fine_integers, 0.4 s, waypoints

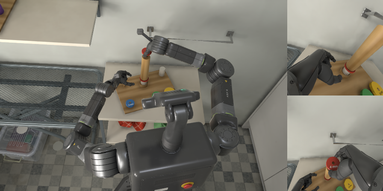R 601 -52 296, 25 32 -91, 79 -61 0, 30, tips 15 15 124, 15 77 125, 7 45 63, -11 43 56, -22 41 51. L 595 32 83, 6 -84 -55, -100 -8 0, 33, tips 15 -14 124, 15 -80 126, 7 -43 74, -10 -40 66, -22 -39 60. Base. Camera -281 202 1217, 55 -16 -82, -20 -98 6
60068,-5205,29559,-26084,-12766,-5553,3045,1483,1537,12438,1512,7667,12520,663,4497,6296,-1051,4254,5576,-2176,4145,5124,59465,3157,8296,16925,-15661,9172,3303,1498,-1368,12426,1501,-8007,12554,658,-4336,7372,-988,-4033,6621,-2167,-3910,5997,0,0,0

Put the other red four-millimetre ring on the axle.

60111,-5054,27884,-26156,-12819,-5498,1510,1622,3837,12024,1712,5467,12020,665,4501,6291,-1075,4285,5532,-2128,4140,5129,59489,3162,8280,16928,-15662,9169,3317,1467,-1331,12426,1502,-7930,12552,659,-4337,7383,-990,-3988,6564,-2148,-3910,6000,-7,6,-1
